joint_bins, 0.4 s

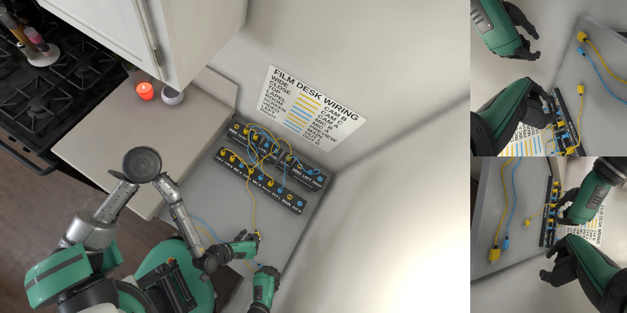R joints 9 11 -13 134 20 -78 -64, 477 -114 140, 71 -22 -67, 30 96 1, 16, tips 15 25 124, 15 69 125, 7 43 74, -10 40 67, -21 39 60. L joints 113 31 -121 128 27 -70 48, 476 47 134, 61 43 -67, -58 82 0, 10, tips 15 -29 124, 15 -64 126, 6 -44 74, -10 -40 66, -21 -39 59. Torso joints 290. Base. Camera 346 77 1028, 25 27 -93, 86 -51 8

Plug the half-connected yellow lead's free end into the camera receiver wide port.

128 128 128 128 128 128 128 42 128 128 128 128 128 128 128 128 128 128 128 128 128 128 128 128 134 133 127 136 134 129 25 128 128 128 128 128 128 128 128 128 128 128 128 128 128 128 128 128 128 128
